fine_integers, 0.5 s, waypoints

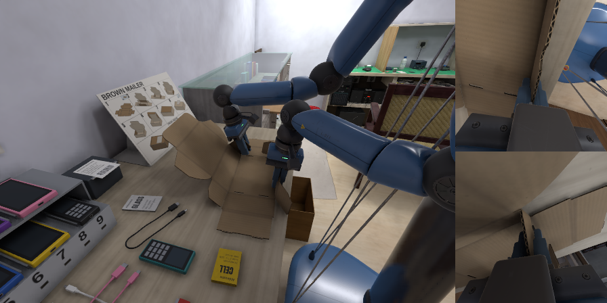R 476 -103 857, -31 -13 -94, -5 -99 15, 13. L 328 42 848, 12 2 -99, -98 -14 -12, 7. Base. Camera 266 567 1266, 34 -79 -51, -93 -37 -3
47590,-10327,85725,29607,-1045,-4661,1271,32845,4150,84777,-22965,20006,-1125,704,0,0,0

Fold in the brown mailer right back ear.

47665,-10512,85925,29367,-938,-5421,1262,32843,4159,84733,-23049,20005,-1275,0,1,8,8
